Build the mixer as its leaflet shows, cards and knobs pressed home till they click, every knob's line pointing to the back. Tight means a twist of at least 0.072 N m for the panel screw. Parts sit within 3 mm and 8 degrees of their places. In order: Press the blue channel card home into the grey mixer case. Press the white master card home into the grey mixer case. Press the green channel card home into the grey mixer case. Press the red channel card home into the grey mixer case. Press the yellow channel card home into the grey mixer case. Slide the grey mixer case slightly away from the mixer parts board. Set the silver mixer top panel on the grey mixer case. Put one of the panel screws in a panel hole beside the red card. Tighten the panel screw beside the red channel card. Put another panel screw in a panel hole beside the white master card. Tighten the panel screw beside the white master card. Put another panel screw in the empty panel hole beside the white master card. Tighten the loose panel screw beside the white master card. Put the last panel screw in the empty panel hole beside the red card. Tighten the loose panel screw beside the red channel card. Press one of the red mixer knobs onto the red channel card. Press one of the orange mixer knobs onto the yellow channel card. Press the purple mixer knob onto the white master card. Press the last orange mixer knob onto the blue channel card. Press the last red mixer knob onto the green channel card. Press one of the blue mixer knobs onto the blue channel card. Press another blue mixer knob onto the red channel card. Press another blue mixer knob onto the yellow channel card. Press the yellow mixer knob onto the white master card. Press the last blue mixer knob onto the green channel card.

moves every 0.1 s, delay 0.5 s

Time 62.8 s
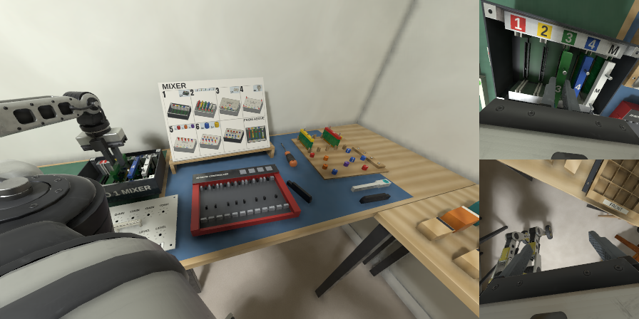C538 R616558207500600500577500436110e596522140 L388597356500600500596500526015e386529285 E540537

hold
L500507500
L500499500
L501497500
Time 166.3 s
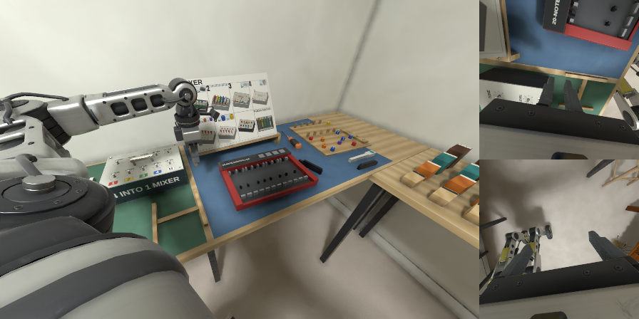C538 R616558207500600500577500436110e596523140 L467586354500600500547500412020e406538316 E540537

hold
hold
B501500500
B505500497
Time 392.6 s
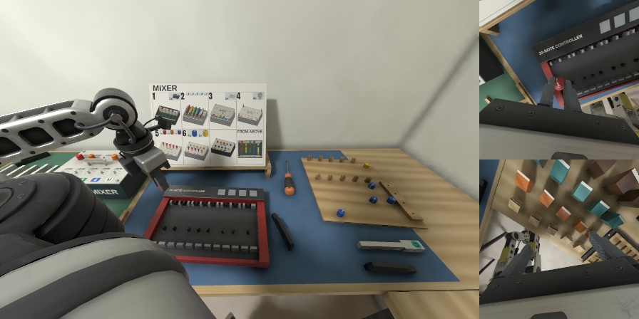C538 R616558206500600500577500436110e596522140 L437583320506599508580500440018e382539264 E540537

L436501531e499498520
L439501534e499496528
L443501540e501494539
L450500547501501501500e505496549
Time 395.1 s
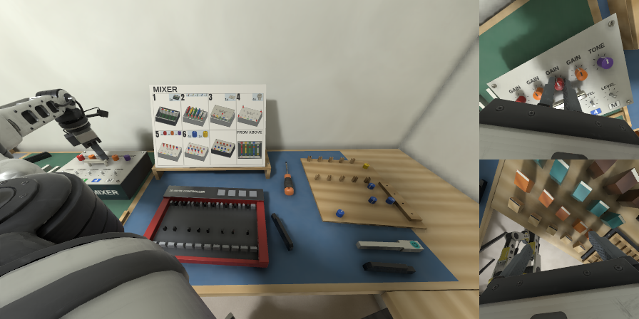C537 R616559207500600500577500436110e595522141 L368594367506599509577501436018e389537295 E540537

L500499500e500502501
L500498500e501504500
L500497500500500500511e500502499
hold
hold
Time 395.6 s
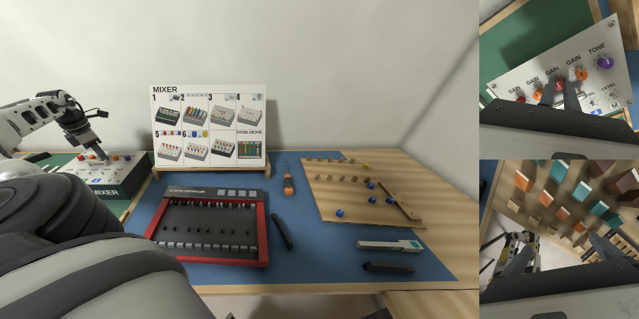C537 R616558207500600500577500436110e595522141 L368594367506599509577501436018e389537295 E540537

hold
L500499500
L500487500
L500477495
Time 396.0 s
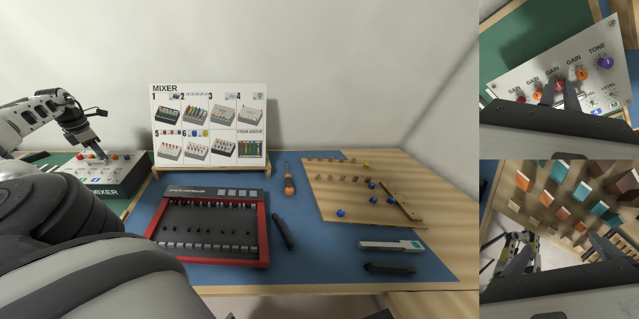C538 R616558206500600500577500436110e596522140 L369593366507599508577500436023e389538294 E540537

L501481473499504502503
L503491450498508503500
L515497442498508502500e483503440
L530500446498506501500e489506442
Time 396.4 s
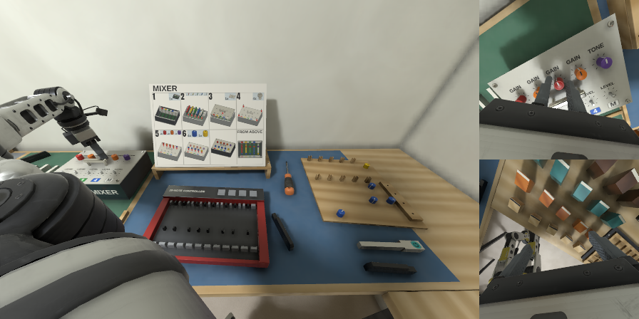C538 R616558206500600500577500436110e596522140 L369592366506599508577500436029e389538294 E540537

L545501453499504500500e494505451
L555501459499502500500e498504461
L560501462e500502469
L561501464499501499500e501502474
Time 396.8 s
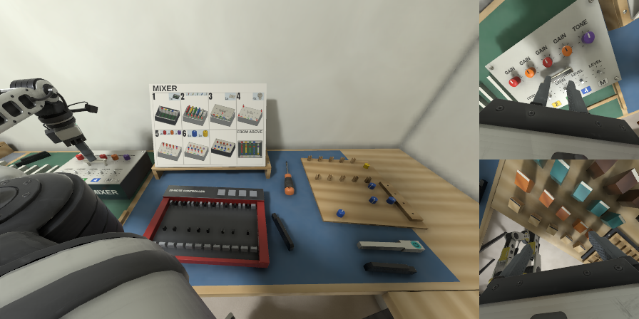C538 R616558206500600500577500436110e596522140 L372585350504600506571502430032e383537276 E540537

L562501467e501502483
L564500472499501499500e501500497
L568501483499502499500e499499517
L570501493499502499500e499498538
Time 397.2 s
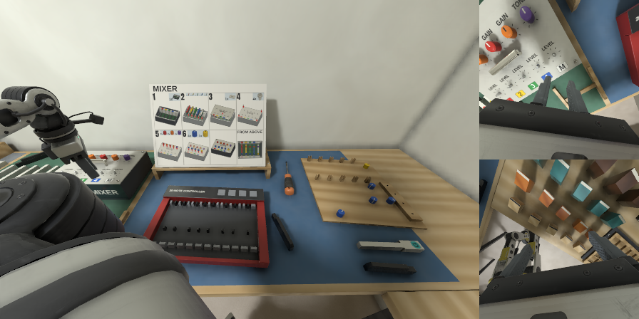C538 R616558206500600500577500436110e596522140 L393585332502600505569502427032e382538258 E540537

L571501498498502500500e501497557
L571500500e508495569
L571501500499502499500e517496575
L571501499499502499500e528497579
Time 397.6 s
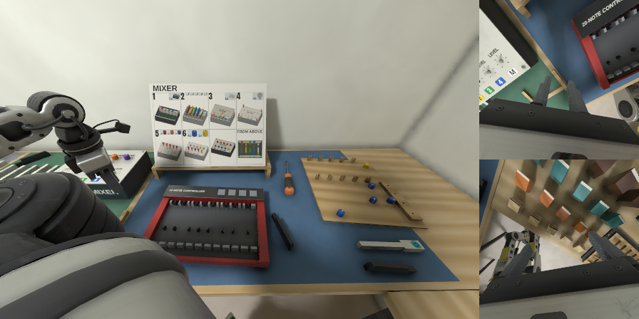C538 R616558206500600500577500436110e596523140 L416585321502600505567502426032e382539254 E540537

L571500499499502500500
L570500499
L570500499500502499500
L570500500500502499500
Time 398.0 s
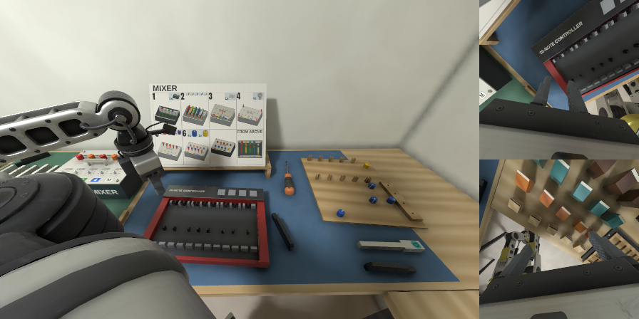C538 R616558206500600500577500436110e596522140 L445585320501600503566502424032e383537275 E540537

L570500500500502500500e572499547
L570500500e573498537
L570500500499501500500e572498527
L569500500499502500500e572498517
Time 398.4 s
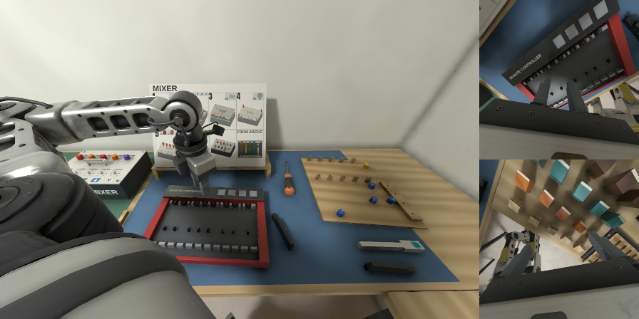C538 R616558206500600500577500436110e596522140 L475585320501600502563501423032e400536309 E540537

L569500501
L570500501500502499500
L570500501500502499500
L569500501500502500500
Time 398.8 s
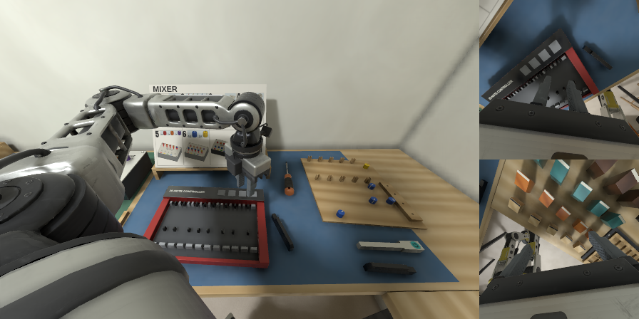C538 R616558206500600500577500436110e595522140 L508586320500600501561501421032e438536333 E540537

L569501501500502500500
L569501501
L563508502500502499500
L553518502
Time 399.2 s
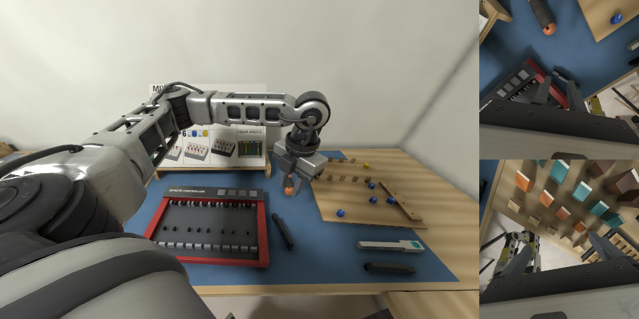C538 R616558206500600500577500436110e596522140 L538585319500600501559500419032e468535335 E540537

L535531503
L518539503
L506538503
L502530503
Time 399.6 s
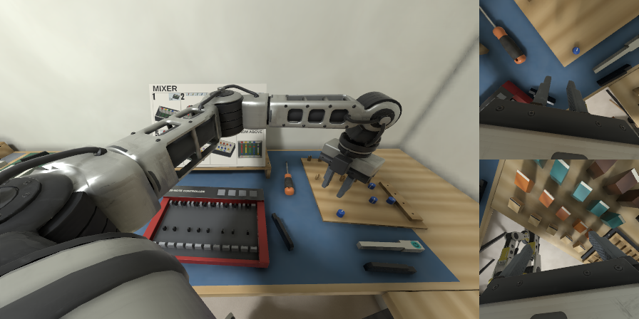C538 R616558206500600500577500436110e595522140 L567586319500600500557500418032e495535325 E540537

L500518502
hold
hold
hold
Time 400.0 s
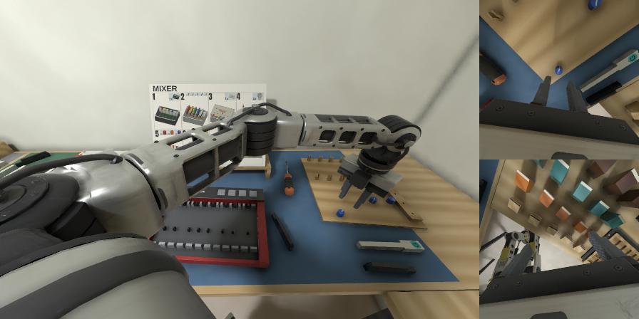C538 R616558206500600500577500436110e596522140 L577601319500600500556500417032e505542317 E540537

L500508500
L500516500
L499518500
L499515500
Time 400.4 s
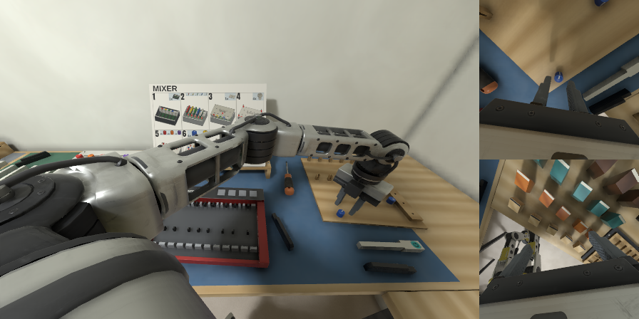C538 R616558206500600500577500436110e596522140 L577606319500600500556500417032e505545317 E540537

L500509500
hold
hold
L500500500500500500468
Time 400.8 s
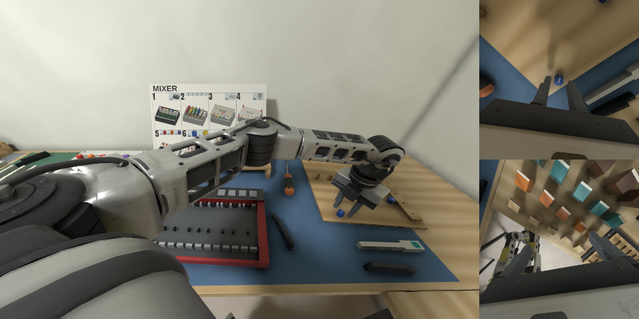C538 R616558206500600500577500436110e595522140 L576611319500600500556500417032e505547317 E540537

hold
hold
hold
hold
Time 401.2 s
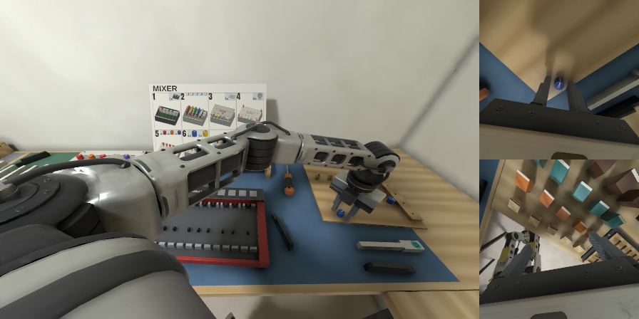C538 R616558206500600500577500436110e596522140 L576613319500600500556500417032e505548316 E540537

hold
L500488500500499500500
L500474500500496500500
L500459501500483500500
L498450500500468501500
L488446500500461501500
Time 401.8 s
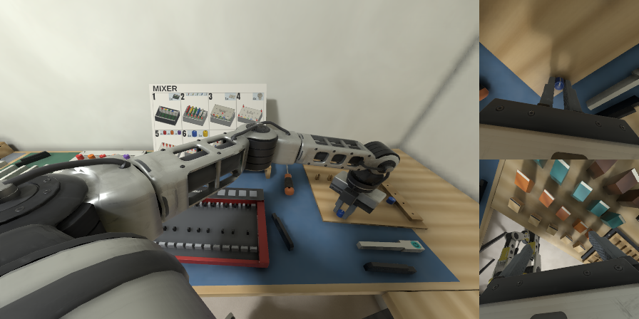C538 R616558206500600500577500436110e596522140 L576613319500600500556500417018e505548316 E540537

L475450500500462500500
L456469501500474500500
L441488501499488500500
L432499501499494501500
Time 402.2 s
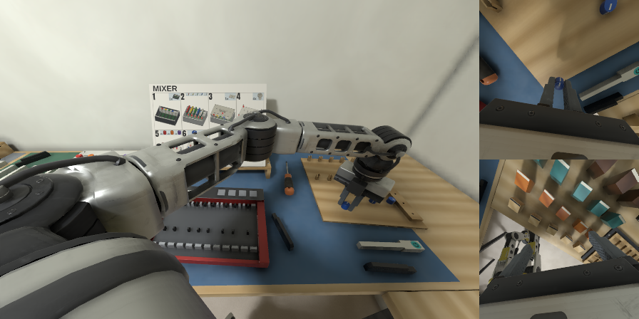C538 R616558206500600500577500436110e596522140 L576600320500600500570500428018e504543318 E540537

L429501500499496501500
L428502500499496501500
L428502501499496501500
L428502501499497501500e430499501
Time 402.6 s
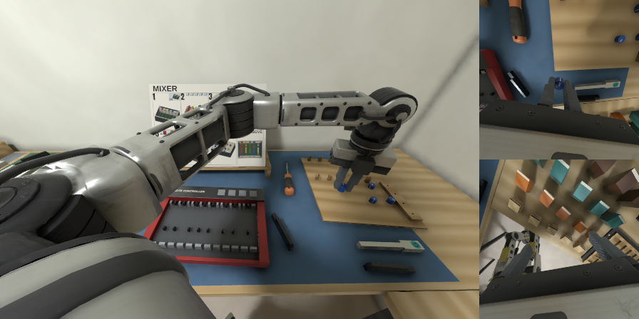C538 R616558206500600500577500436110e595522140 L563583320500600501594500466018e494534325 E540537

L428501500499497501500
L428501500500496501500
L428502500500496501500
L429502500499497501500
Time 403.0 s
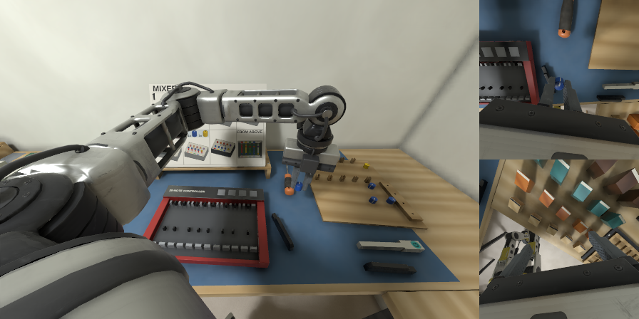C538 R616558206500600500577500436110e596522140 L533583320501600500596499473018e466535335 E540537

L429501500499497501500
L428501501500496501500
L428501501500496500500
L429501500499497500500
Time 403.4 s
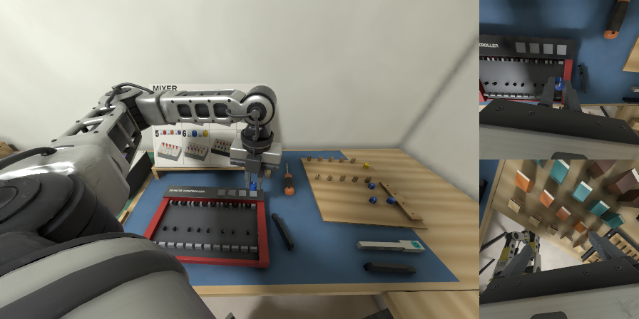C538 R616558206500600500577500436110e596522140 L499583320500600501598500479018e428535330 E540537

L429501500499497501500e456502426
L429501501500496501500e467505424
L429500501500496501500e479506427
L429500497500496501500e487505431
